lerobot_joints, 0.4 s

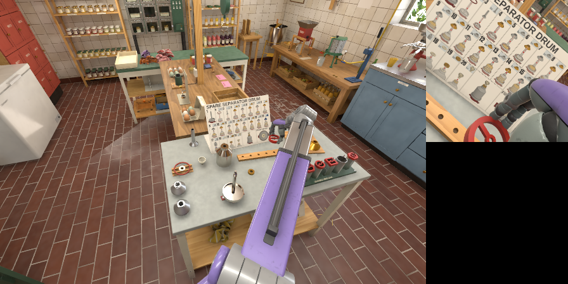R joints 63 96 133 28 -72 -48, 441 -556 210, 0 3 -100, 95 -30 -1, 50, tips 15 14 122, 24 79 123, 5 78 123, -8 29 64, -17 30 56. Torso joints 686. Base. Camera 24 121 833, 61 -43 -67, -57 -82 0
{"j1.pos": 62.7, "j2.pos": 96.1, "j3.pos": 133.5, "j4.pos": 27.6, "j5.pos": -71.6, "j6.pos": -47.6, "grip.pos": 54, "thumb_x.pos": 15.4, "thumb_y.pos": 13.7, "thumb_z.pos": 122.4, "index_x.pos": 23.9, "index_y.pos": 78.9, "index_z.pos": 123.2, "middle_x.pos": 5.2, "middle_y.pos": 78.1, "middle_z.pos": 122.9, "ring_x.pos": -7.5, "ring_y.pos": 29.0, "ring_z.pos": 64.3, "little_x.pos": -16.6, "little_y.pos": 30.5, "little_z.pos": 56.4, "t1.pos": 686.3, "forward.pos": 0.0, "left.pos": 0.0, "turn_left.pos": 0.0}

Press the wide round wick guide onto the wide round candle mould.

{"j1.pos": 70.7, "j2.pos": 95.4, "j3.pos": 161.8, "j4.pos": 27.1, "j5.pos": -70.4, "j6.pos": -46.9, "grip.pos": 38, "thumb_x.pos": 17.6, "thumb_y.pos": 43.5, "thumb_z.pos": 114.1, "index_x.pos": 22.1, "index_y.pos": 60.0, "index_z.pos": 120.7, "middle_x.pos": 5.2, "middle_y.pos": 61.9, "middle_z.pos": 118.8, "ring_x.pos": -7.9, "ring_y.pos": 28.4, "ring_z.pos": 63.4, "little_x.pos": -15.8, "little_y.pos": 30.6, "little_z.pos": 57.9, "t1.pos": 686.3, "forward.pos": 0.1, "left.pos": 0.1, "turn_left.pos": 0.0}
